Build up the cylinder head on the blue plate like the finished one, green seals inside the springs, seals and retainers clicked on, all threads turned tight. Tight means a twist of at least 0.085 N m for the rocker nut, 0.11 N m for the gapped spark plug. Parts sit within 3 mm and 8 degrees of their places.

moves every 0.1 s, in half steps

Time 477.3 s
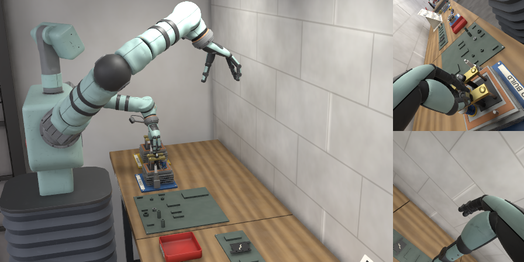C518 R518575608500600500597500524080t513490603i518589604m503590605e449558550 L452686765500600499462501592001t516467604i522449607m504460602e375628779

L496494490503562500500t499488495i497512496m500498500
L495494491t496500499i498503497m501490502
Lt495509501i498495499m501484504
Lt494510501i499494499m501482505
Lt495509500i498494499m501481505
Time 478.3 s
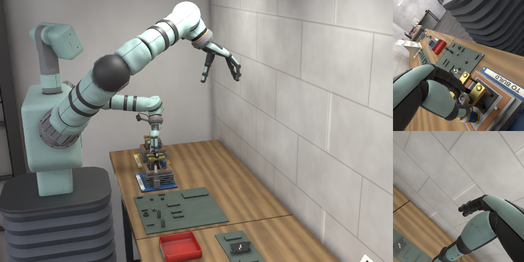C518 R518575607500600500597500524080t513490603i518589604m503590605e449558550 L452686764500600500489500599023t513478605i520443605m506442606e381630778

Lm500502500
hold
hold
hold
L499486499
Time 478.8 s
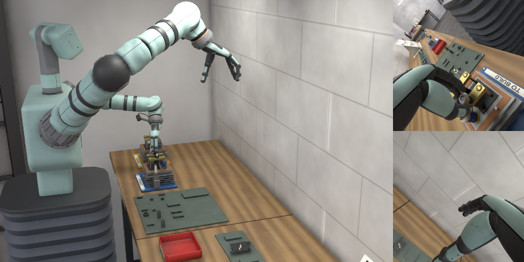C518 R518575607500600500597500524080t513490603i518589604m503590605e449558550 L452686764500600500489500599021t513478605i520444605m506444606e381630778

L499474499
L499470499
L499472499
L497482497
hold
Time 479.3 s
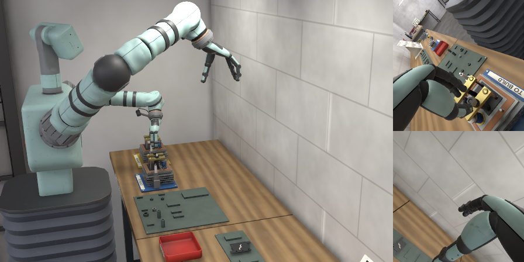C518 R518575607500600500597500524080t513490603i518589604m503590605e449558550 L452680764500600500489500599021t513478605i520444605m506444606e381626779

L497496500
hold
hold
hold
L500496497
hold
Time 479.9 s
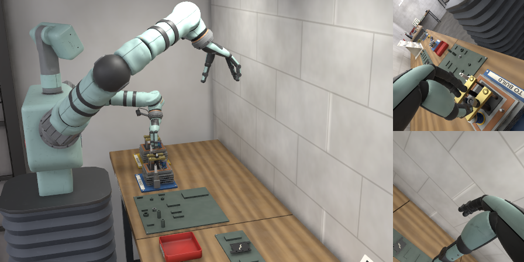C518 R518575607500600500597500524080t513490603i518589604m503590605e449558550 L452680764500600500489500599021t513478605i520444605m506444606e381626779

L499496499
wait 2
Le502518496
Le500542489
Le502558482
Le505564476
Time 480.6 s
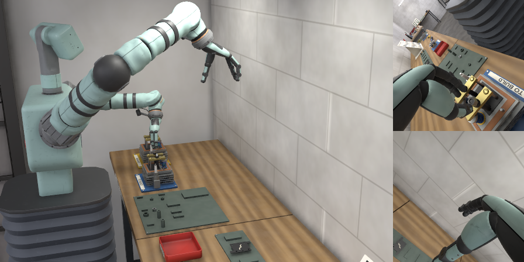C518 R518575607500600500597500524080t513490603i518589604m503590605e449558550 L452680764500600500489500599021t513478605i520444605m506444606e381634777

Le509564472
L497498497e514560471
Le511540479
hold
hold
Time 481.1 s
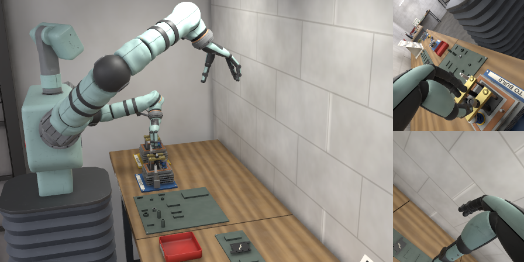C518 R518575607500600500597500524080t513490603i518589604m503590605e449558550 L452680764500600500488500599021t513478605i520444605m506444606e382646772

L499496496
L499494484500498500500t500502500i500498500m500498500
L501494466500496500500
L500502439500494500500
L501514417500492500500e495538477
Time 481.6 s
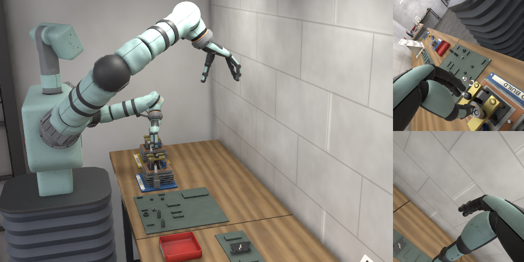C518 R518575607500600500597500524080t513490603i518589604m503590605e449558550 L452680757500600500486500599025t512480605i520442605m506442606e381648771

L504524405500490500500e497548467
L504528403500490500500e501550463
L503532401497490500500
L503534401497490500500
L504536403500490500500
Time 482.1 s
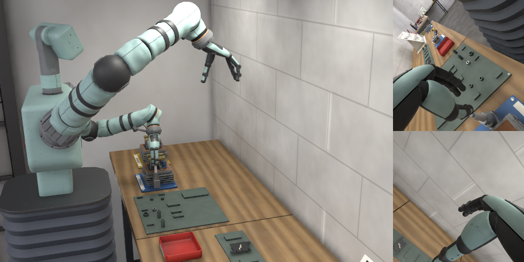C518 R518575607500600500597500524080t513490603i518589604m503590605e449558550 L454689730500600500476500597025t512480605i520442605m506442606e381661761

L504536403500490500500e504550444
L503536404499490499500e503552436
L503538404499490499500e503548436
L503540404500490500500e503544434
L503540407500490500500e503538431
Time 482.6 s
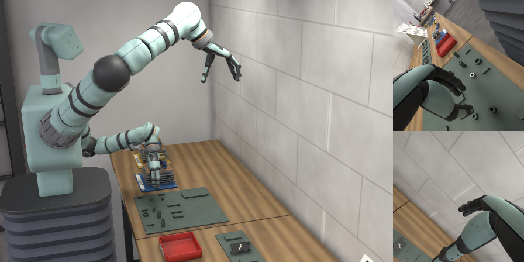C518 R518575607500600500597500524080t513490603i518589604m503590605e449558550 L455700703499600501467499594025t512480605i520442605m506442606e383674744

L503540412499492499500e499534432
L501540419499492499500e496528435
L500532439500494500500e496520449
L500522462501496499500
L499512484
